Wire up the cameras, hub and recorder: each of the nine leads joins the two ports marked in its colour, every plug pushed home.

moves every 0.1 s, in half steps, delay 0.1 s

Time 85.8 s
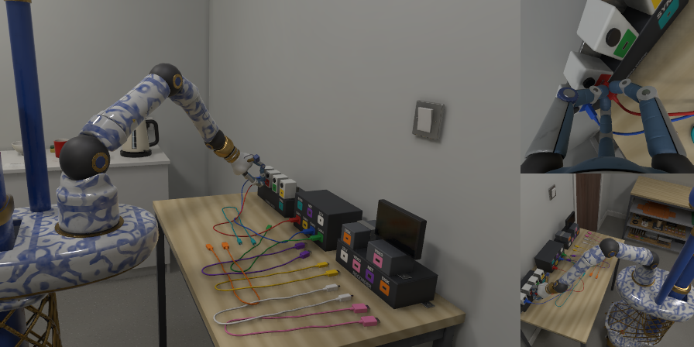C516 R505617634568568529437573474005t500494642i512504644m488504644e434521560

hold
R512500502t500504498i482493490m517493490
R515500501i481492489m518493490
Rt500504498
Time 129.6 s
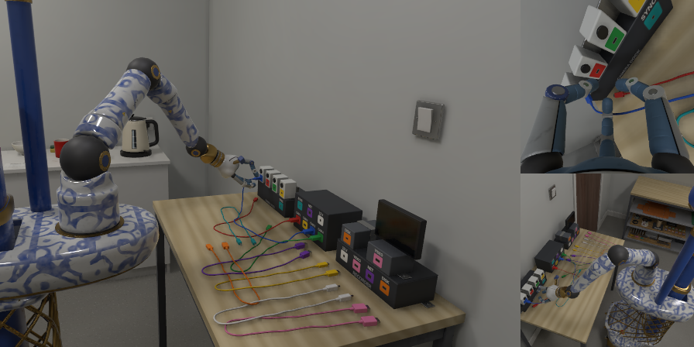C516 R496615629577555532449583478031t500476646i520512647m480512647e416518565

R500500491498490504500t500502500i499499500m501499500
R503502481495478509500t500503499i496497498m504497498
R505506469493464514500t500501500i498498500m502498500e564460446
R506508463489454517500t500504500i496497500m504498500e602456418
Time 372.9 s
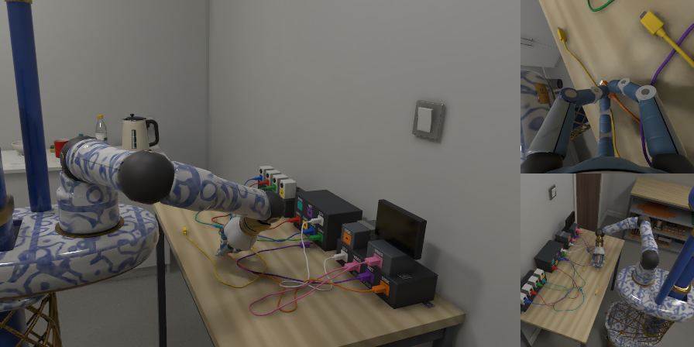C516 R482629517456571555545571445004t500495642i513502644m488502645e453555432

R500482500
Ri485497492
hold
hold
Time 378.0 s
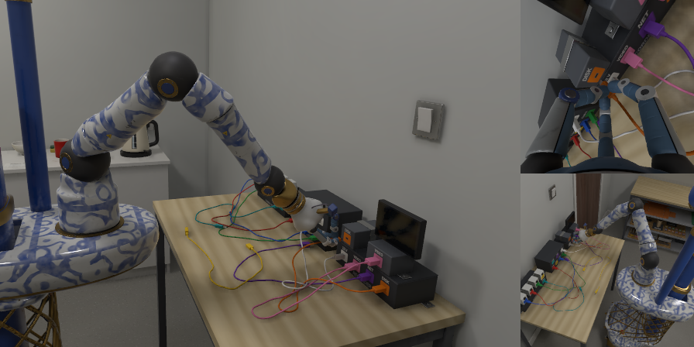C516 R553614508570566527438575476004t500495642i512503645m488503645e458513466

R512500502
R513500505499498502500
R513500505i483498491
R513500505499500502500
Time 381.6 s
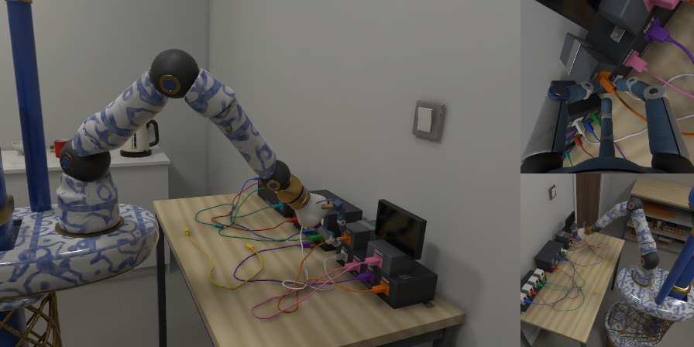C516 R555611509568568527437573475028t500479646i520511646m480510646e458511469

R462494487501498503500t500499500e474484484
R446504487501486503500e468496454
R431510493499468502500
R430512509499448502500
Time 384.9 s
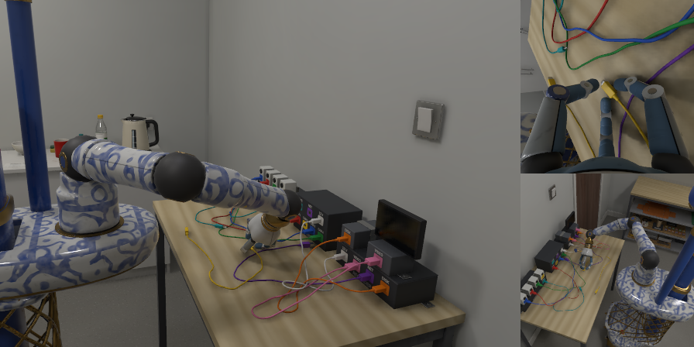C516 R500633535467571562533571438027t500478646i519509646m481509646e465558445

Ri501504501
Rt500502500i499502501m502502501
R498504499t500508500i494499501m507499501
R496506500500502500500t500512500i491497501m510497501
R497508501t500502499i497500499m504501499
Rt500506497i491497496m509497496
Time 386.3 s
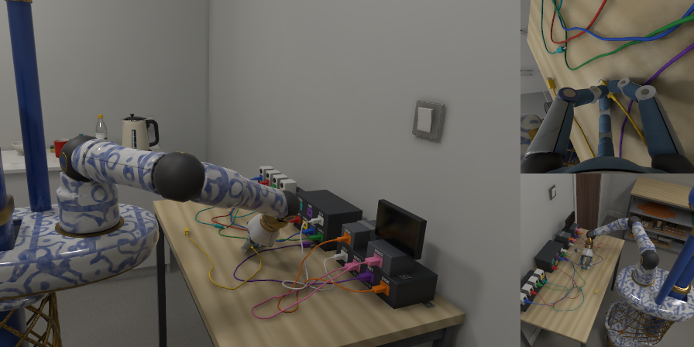C516 R499632535468571563533571437005t500494642i512502644m488502645e465557444

R500464500
R498470499
R500480500
hold
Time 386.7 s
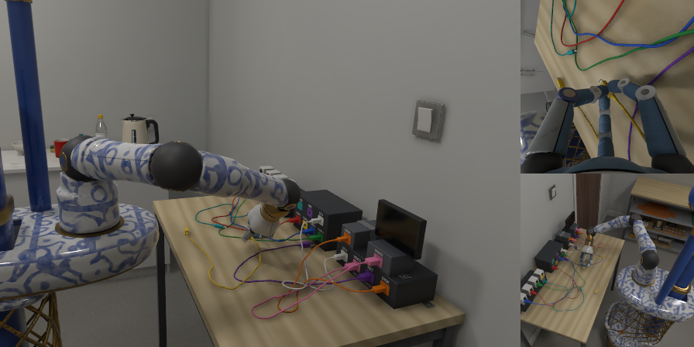C516 R499626535468571563533571437005t500494642i512502644m488502645e464553444

R500500500m515498492
Re499510497
hold
hold
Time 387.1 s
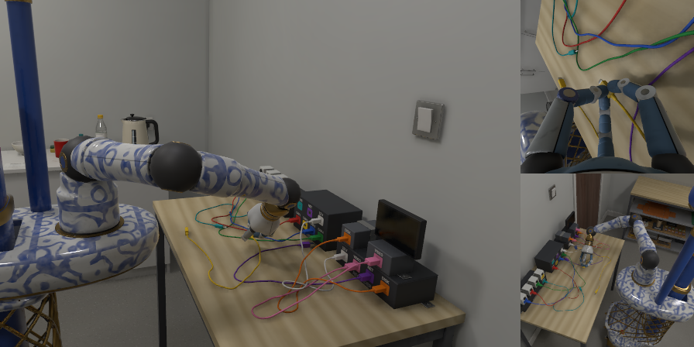C516 R499626535468571563533571437005t500494642i512502644m488502644e463554443

R499492511500506500500i485498493
R498482521502514501500
R495470540502526501500
R495464561500538500500
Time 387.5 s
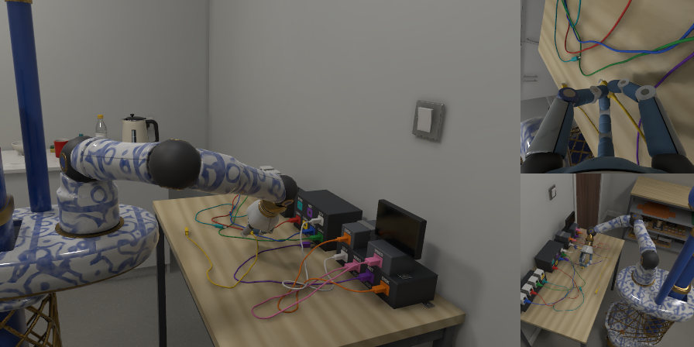C516 R499623538472570565528571435005t500494642i512502644m488502644e463552443

R493466582500552500500
R493470596501562498500
R493472605501568498500
R492474611501572498500
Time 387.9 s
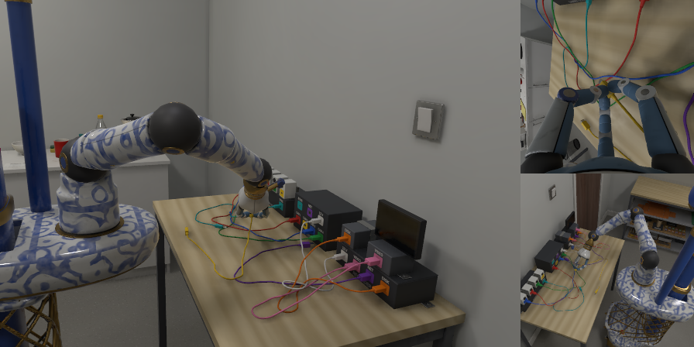C516 R499616557499571571500571429005t500494642i512502644m488502644e462536449

R491474613504572497500
R494468614505572496500e457372728
R500466608503570495500e442414711
R499468606501570494500e433448688
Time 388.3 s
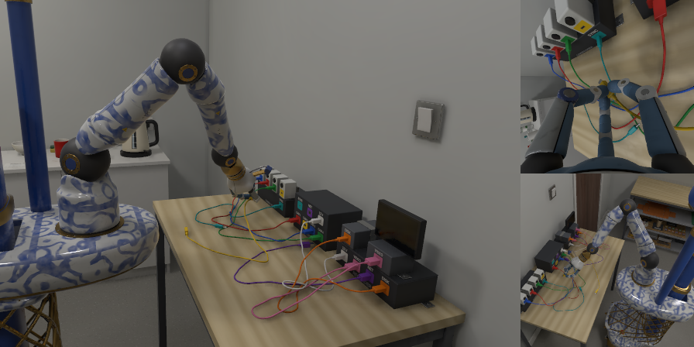C516 R497611582534569563465572440005t500494642i512502644m488502644e459506488

R497470605500568496500e425474673
R495470608500568496500e424494659
R494476594502558496500m516499492e442512623
R494486567501544498500e471522582
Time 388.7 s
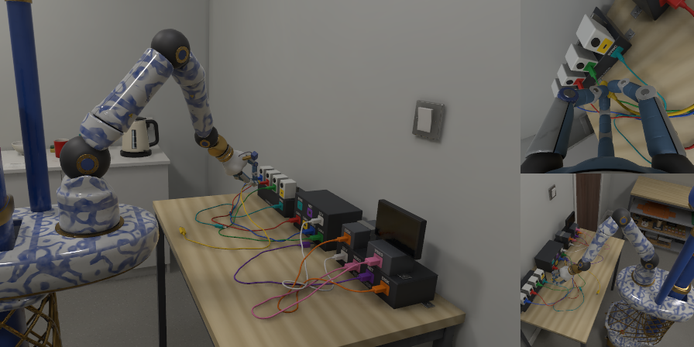C516 R497606604561568540442573464005t500494642i512502644m488502644e445500525

R499494533498526499500e488518544
Ri484498492
R511510488500502500500t500501500
R525524470500502500500
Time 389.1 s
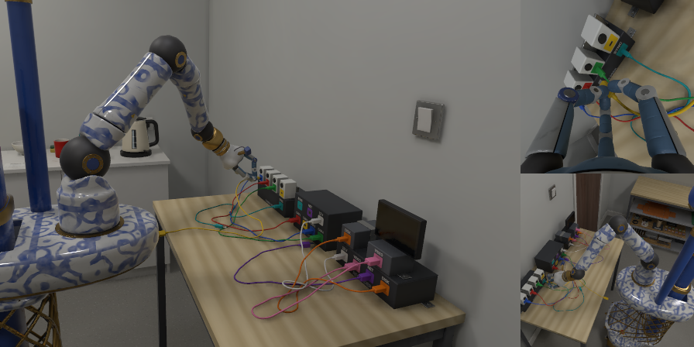C516 R497605609567568529437573473005t500494642i513502645m488503644e441503536

R537534463
R545536462m515498492
R547532475
R544524489
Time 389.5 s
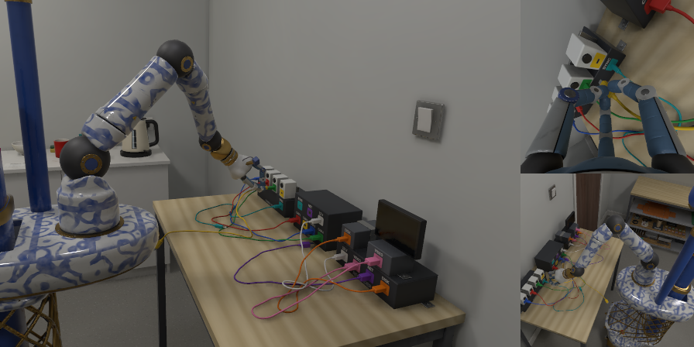C516 R506613602567569528437573473005t500494642i512502645m488503644e446506535

R532514499
R521506504
R512502504
hold
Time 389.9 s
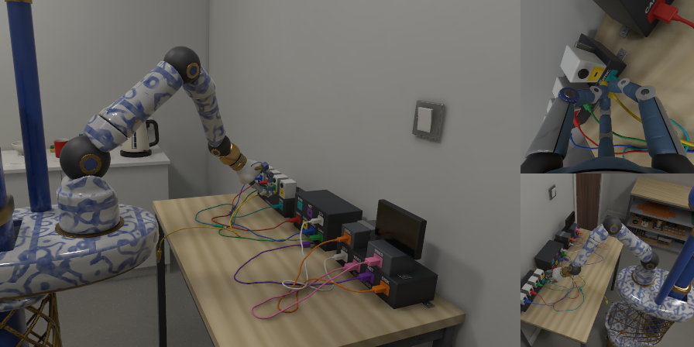C516 R512616602567569528437573473005t500494642i512502645m488503644e450510535

hold
hold
hold
hold
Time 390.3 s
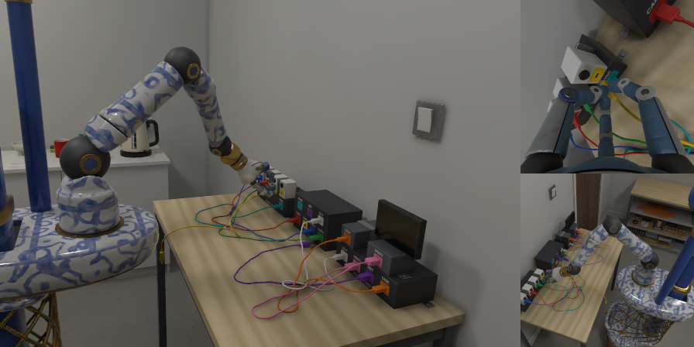C516 R513616602567569528437573473005t500494642i512502645m488503644e450510535

hold
hold
hold
Ri483498491
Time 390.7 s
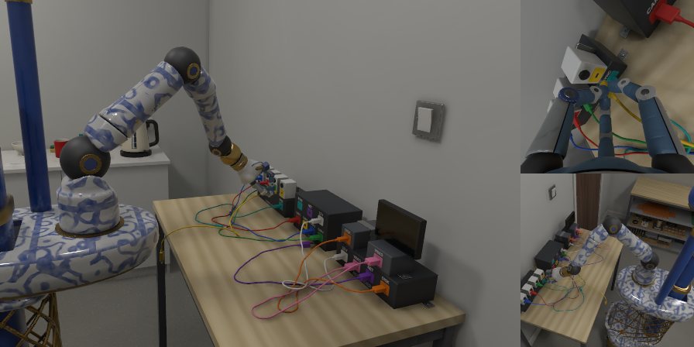C516 R513616602567569528437573473005t500494642i512502645m488503644e450510535

hold
hold
Ri484498492m516498492
hold
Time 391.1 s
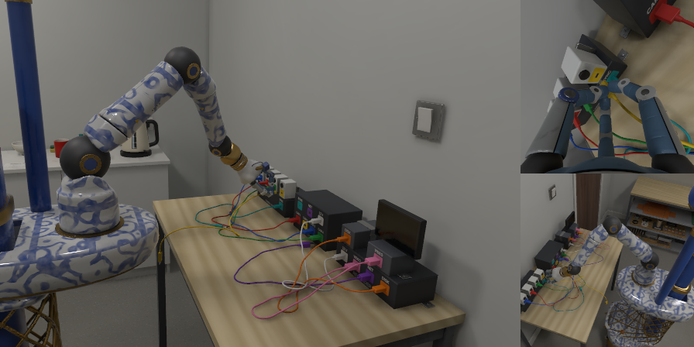C516 R513616602567569528437573473005t500494642i512503644m488503644e450510535

hold
hold
hold
hold
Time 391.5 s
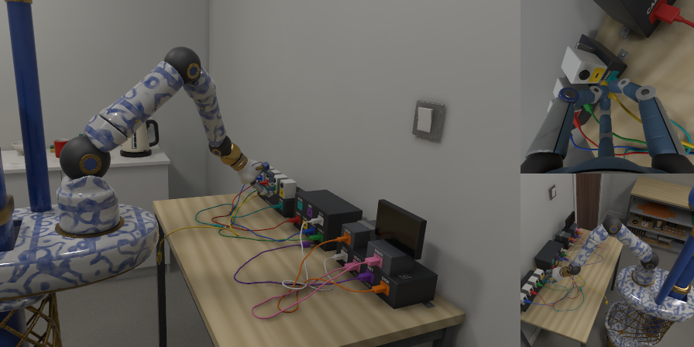C516 R513616602567569528437573473005t500494642i512502644m488503644e450510535

hold
hold
hold
hold
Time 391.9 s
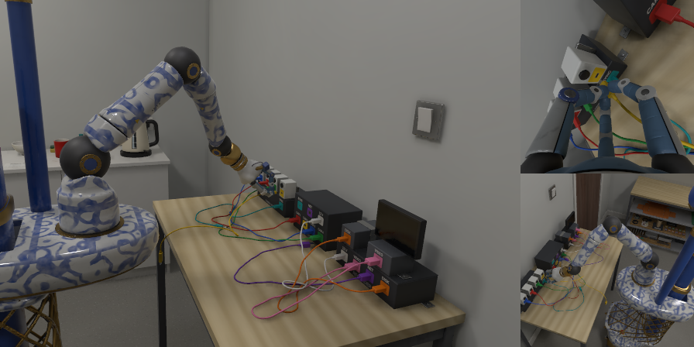C516 R513616602567569528437573473005t500494642i512502644m488503644e450510535

hold
Ri483499491
hold
hold
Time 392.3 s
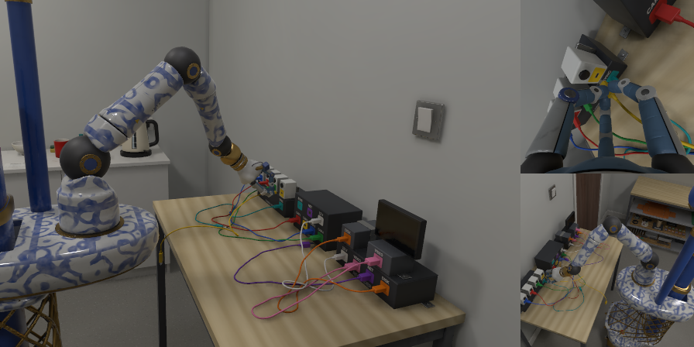C516 R513616602567569528437573473005t500494642i512503644m488503644e450510535

Ri483498492
hold
hold
hold
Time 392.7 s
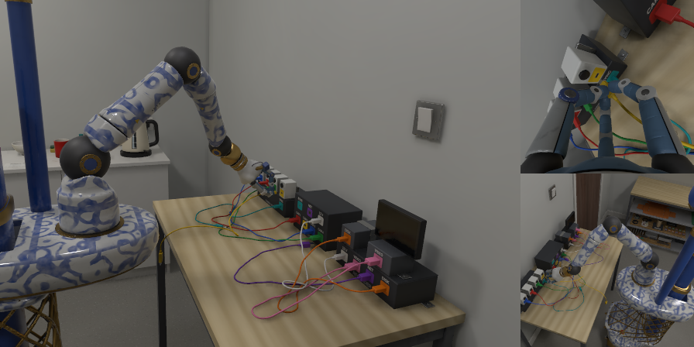C516 R513616602567569528437573473005t500495642i512503645m488503644e450510535

hold
Ri483498491
hold
R502500501
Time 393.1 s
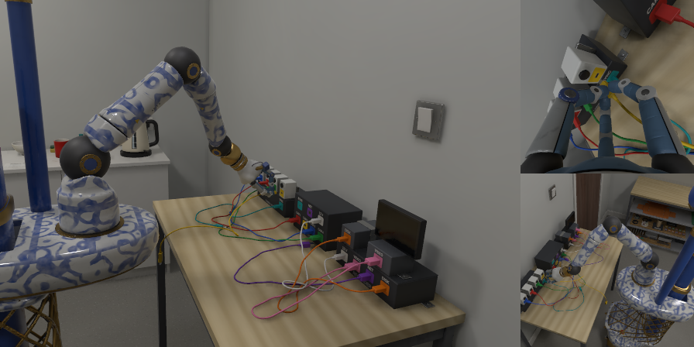C516 R513616602567569528437573473005t500495642i512503644m488503644e450510535

R507504504500502500500
R511506506
R512504506500502500500
R515502506
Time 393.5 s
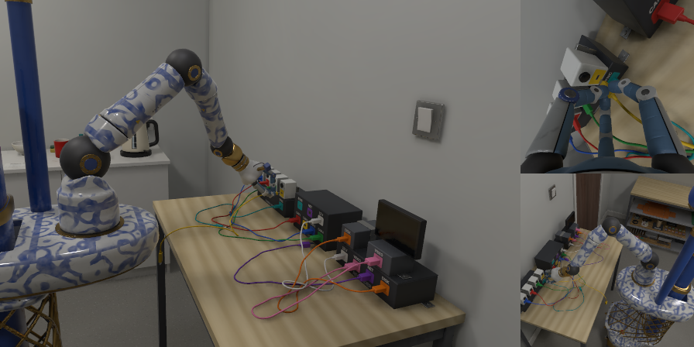C516 R514617603567569527437573474005t500495642i512503644m488503644e451511536

R513502505
R512500504
R511498506
R511500506t500499500i483498492
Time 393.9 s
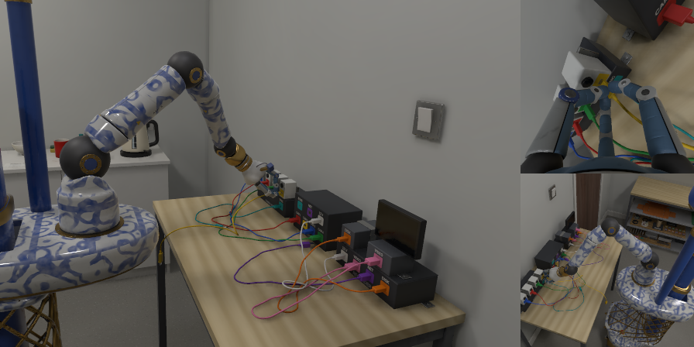C516 R517617604567569527436573474004t500495642i512503644m488503644e452512537

R510500503
Rt500501499i487495493m514495493
Ri487494493
hold
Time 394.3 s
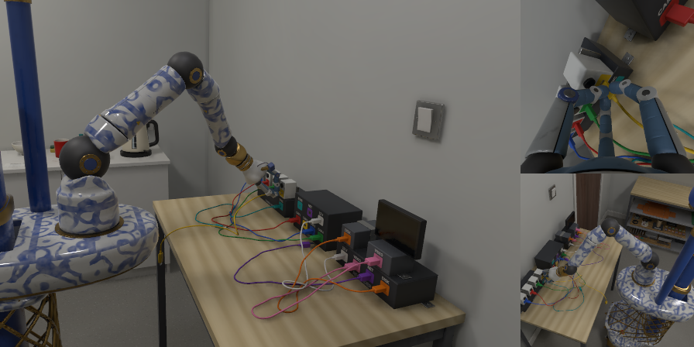C516 R517617604567569527436573474005t500495641i512504644m487503645e452513537

hold
hold
Rt500503498i484493491m517494490
R508502502t500505497i482492489m520493488
R510502503
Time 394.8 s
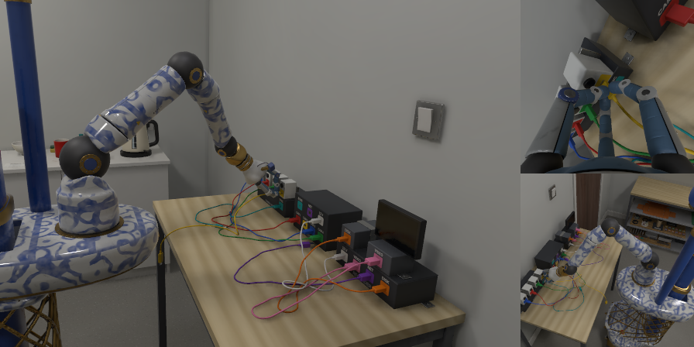C516 R517617604567569527436573474004t500495641i512504644m487503644e452513537

R512500504i481492489
R514500503
R514502503
Ri481493489
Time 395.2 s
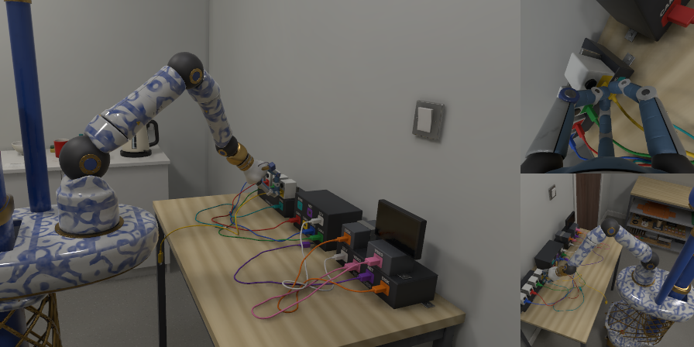C516 R518617605567569527436573474003t500497640i512503644m487503644e452513537

hold
Rm520493489
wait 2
R504498502t500501499i490496495m510496495
R500496500t500499500i499500500m501500500
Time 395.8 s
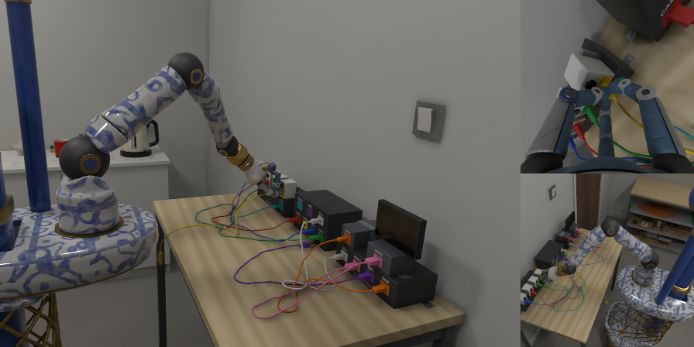C516 R518617605567569527436573474003t500497640i512504644m488503644e452513537

R500498500i500501500m499500500
R500498500t500498500i501501500m499501500
R498500499t500497500i501501499m499501499
Rt500497500i502501499m498501499
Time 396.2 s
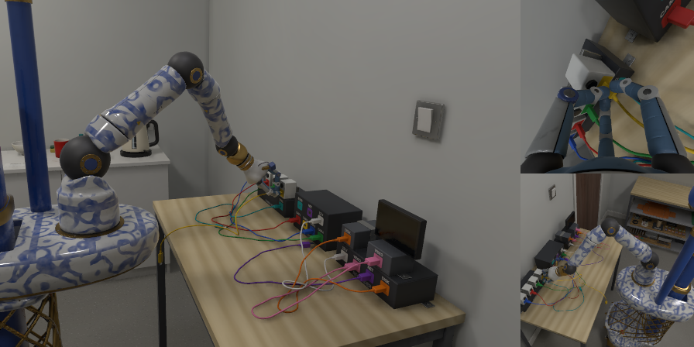C516 R518616604568569527436573474007t500495640i514505645m486504645e452513537

R496500500t500490503i505505501m495505501
R492498498t500488505i506506502m495506502
R488494496t500488505i504505502m497505502
R486488493t500492503
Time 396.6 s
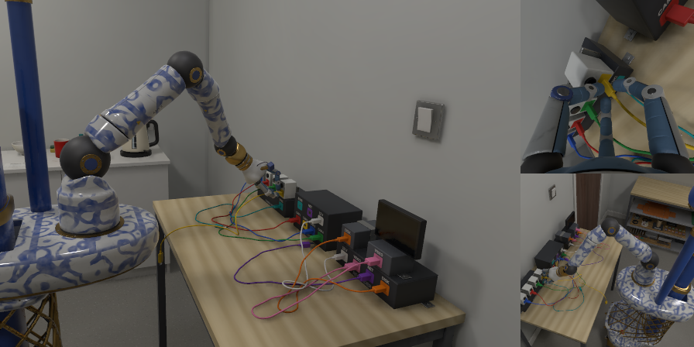C516 R517616604568569527436573474022t500485644i518509645m481509645e452512537

R479474489t500495502m500502501
R474464489500498500500t500500501i499500501m501500501
R474470484500488500500t500500501i499500500m502500500
R474480480500476500500t500506498i492496497m508495496
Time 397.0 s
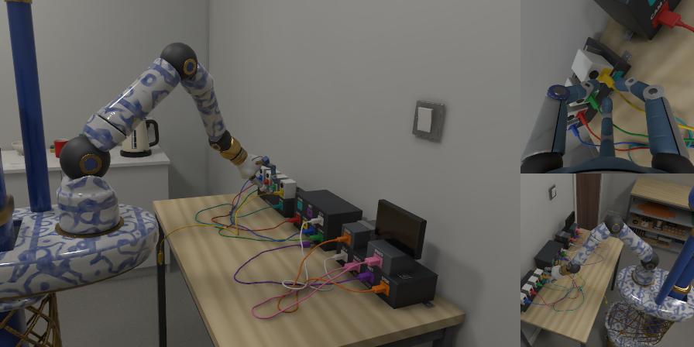C516 R512610602567568529437573473027t500479646i519510646m481511647e448507534

R460484468499454502500t500504500i497499500m504498500
R442488456498434504500t500504501i497499501m503498501
R431498446496424503500t500502501i499500502m501500502
R429506445496420503500t500502499i497498499m503498499
